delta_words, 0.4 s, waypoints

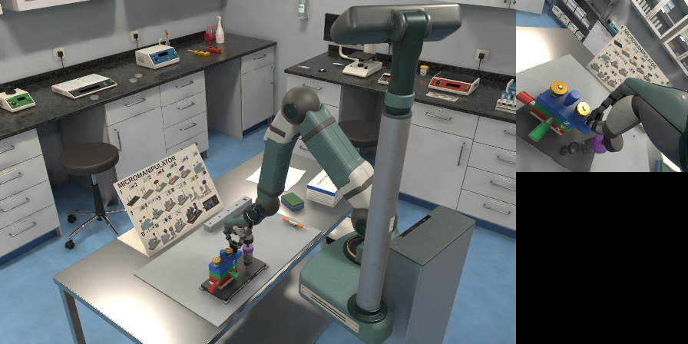R -81 976 1259, -4 100 6, -80 -7 60, 11, tips 15 28 124, 15 63 125, 6 45 63. Base. Camera 1125, 0 49 87, 100 0 0

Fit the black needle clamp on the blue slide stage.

R left 2 down 4 away 1 tipaway 0 close 11t501507498i501494499m500500501 B500500500
